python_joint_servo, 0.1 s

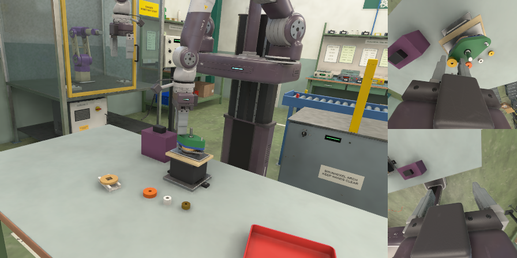R joints 36 7 22 112 -1 38 -36, 325 -384 369, 0 -1 -100, 0 -100 1, 94. L joints -25 41 28 95 0 15 170, 397 28 170, 1 0 -100, 59 81 0, 31. Torso joints 881. Base. Camera 1004 557 438, -75 -59 -31, -63 77 7
right.servo_j([0.630, 0.130, 0.387, 1.948, -0.012, 0.672, -0.621])
right.gripper.move(0.094)
left.servo_j([-0.444, 0.723, 0.496, 1.656, -0.003, 0.260, 2.964])
left.gripper.move(0.031)
torso.move(0.881)
base.move(0.000, 0.000, 0.000)

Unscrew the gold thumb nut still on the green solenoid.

left.servo_j([-0.445, 0.721, 0.499, 1.657, 0.000, 0.254, 2.651])
left.gripper.move(0.033)
